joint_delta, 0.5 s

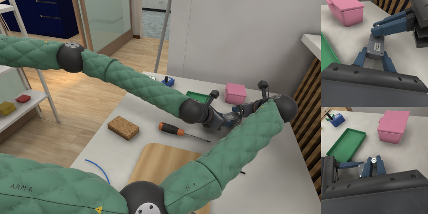R joints 61 41 -39 53 -78 79 -69, 1025 -474 56, 31 73 -61, 92 -39 0, 13. L joints 80 -20 -99 46 -155 51 80, 972 -465 18, 84 -23 -48, -27 -96 0, 44. Torso joints 563. Camera 369 -736 535, 52 59 -61, 77 -64 4

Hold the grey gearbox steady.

R500500497503497500503516 L501501500504499503501518
